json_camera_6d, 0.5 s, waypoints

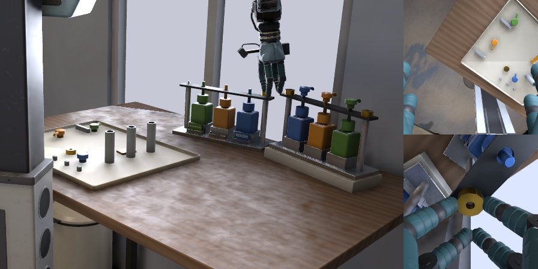R 199 -128 1594, 10 95 30, -17 -28 95, 21, tips 19 -19 131, 19 18 131, -19 7 131, -19 -4 131. L -472 -443 1531, -6 96 27, 99 8 -7, 112, tips 19 66 131, 19 -66 131, -19 -66 131, -19 66 131. Base. Camera 478, 6 -96 -28
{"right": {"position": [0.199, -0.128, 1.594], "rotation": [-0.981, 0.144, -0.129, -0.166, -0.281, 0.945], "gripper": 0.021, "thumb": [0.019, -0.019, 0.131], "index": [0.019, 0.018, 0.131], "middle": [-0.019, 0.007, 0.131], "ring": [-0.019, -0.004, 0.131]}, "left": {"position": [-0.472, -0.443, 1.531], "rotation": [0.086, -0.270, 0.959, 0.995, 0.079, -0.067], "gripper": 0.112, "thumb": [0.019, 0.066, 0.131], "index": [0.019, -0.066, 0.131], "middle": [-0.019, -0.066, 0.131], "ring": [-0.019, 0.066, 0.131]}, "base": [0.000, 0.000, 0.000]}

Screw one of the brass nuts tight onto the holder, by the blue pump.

{"right": {"position": [0.199, -0.128, 1.593], "rotation": [-0.981, 0.145, -0.130, -0.167, -0.281, 0.945], "gripper": 0.037, "thumb": [0.019, -0.026, 0.131], "index": [0.019, 0.027, 0.131], "middle": [-0.019, 0.023, 0.131], "ring": [-0.019, -0.023, 0.131]}, "left": {"position": [-0.472, -0.443, 1.531], "rotation": [0.086, -0.269, 0.959, 0.995, 0.078, -0.067], "gripper": 0.112, "thumb": [0.019, 0.066, 0.131], "index": [0.019, -0.066, 0.131], "middle": [-0.019, -0.066, 0.131], "ring": [-0.019, 0.066, 0.131]}, "base": [0.000, 0.000, 0.000]}
